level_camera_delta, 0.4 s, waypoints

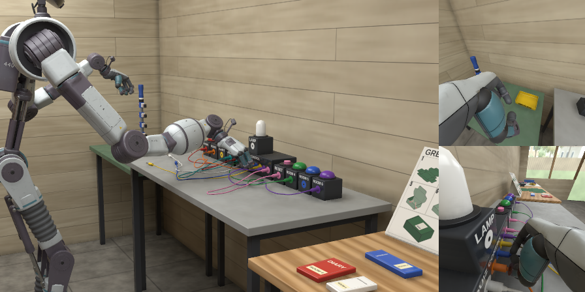R 128 518 2362, 47 87 13, 35 -5 -93, 0, tips 20 47 133, 28 65 135, 9 54 88. L -493 248 3011, 44 88 -18, -38 0 -92, 10, tips 24 -37 133, 26 -80 135, 9 -54 93. Base. Camera 553, 0 17 98, 100 1 0

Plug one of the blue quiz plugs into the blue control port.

R501502500500500500500t504503499i501495498m500500501 L503503502500500500499t500501500i500499500m499499500 B501500501
